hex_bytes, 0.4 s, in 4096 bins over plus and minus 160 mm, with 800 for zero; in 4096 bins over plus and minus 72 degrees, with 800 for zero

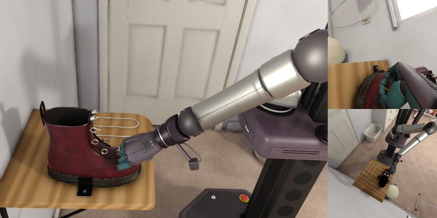R -38 680 646, -44 84 32, -75 -14 -65, 0, tips 18 37 106, 19 52 108, 7 45 63, -11 42 57, -22 41 52. Base. Camera 748, 6 59 81, 99 -11 0

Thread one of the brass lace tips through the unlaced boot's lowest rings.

800800800800800800FA97F678B8237E686D827800800800800800800800800800800800800
